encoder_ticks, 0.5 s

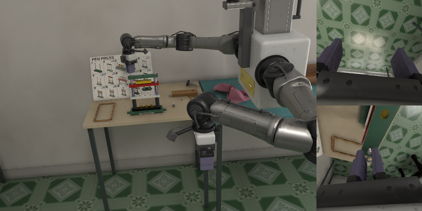R joints 79 50 -68 63 -102 99 -19, 624 -468 1036, 0 0 -100, -51 86 0, 14. L joints 66 90 -62 130 92 -93 41, 340 420 1049, 0 0 -100, 0 -100 0, 94. Torso joints 344. Base. Camera 457 1200 1628, 1 -89 -45, -100 2 -8
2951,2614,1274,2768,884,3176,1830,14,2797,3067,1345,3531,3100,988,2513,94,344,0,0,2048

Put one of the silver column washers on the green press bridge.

2940,2616,1273,2767,883,3164,1827,0,2797,3067,1345,3531,3100,988,2513,94,343,0,0,2048
